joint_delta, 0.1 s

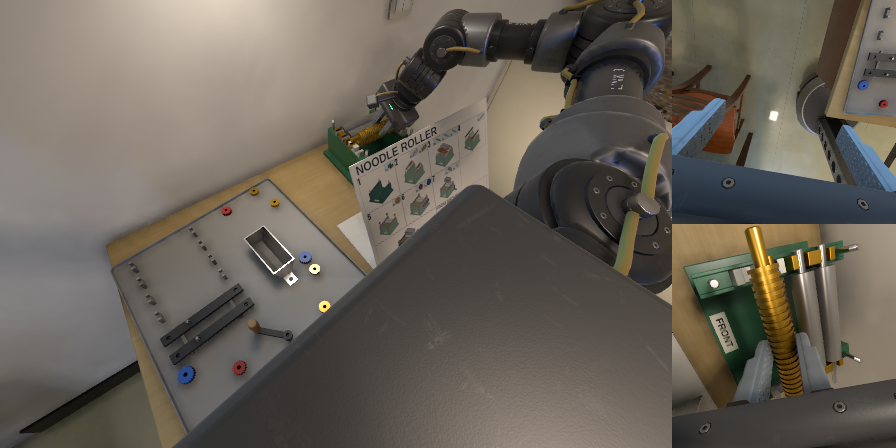R joints 103 80 -115 101 -52 -12 25, 511 -581 175, 46 -6 -89, 88 -12 46, 24. L joints 151 50 -135 118 -80 33 136, 419 399 396, 0 0 -100, -17 -98 0, 110. Torso joints 808. Base. Head -42 56. Camera 102 -49 671, 42 -37 -83, -67 -74 0

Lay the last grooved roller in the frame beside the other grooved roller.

R465507491476556498468476 L500502499500499499498500
